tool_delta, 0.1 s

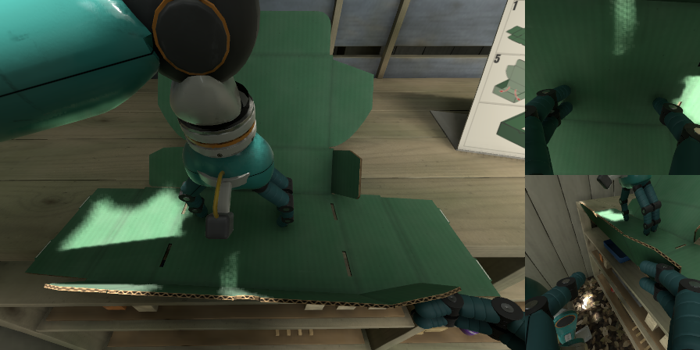R 138 228 22, -84 34 43, 46 0 89, 67, tips 0 -42 146, 12 41 147, -12 42 147. L -30 242 193, 3 98 21, -100 2 5, 101, tips 0 60 146, 12 -58 146, -12 -58 146. Base. Head 0 42. Camera 1042, 0 67 74, 100 0 0

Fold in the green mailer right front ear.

R508532522500500500500t500500500i500501500m500500500 L504501511501501501485t500490501i500505502m500500500 B500500500
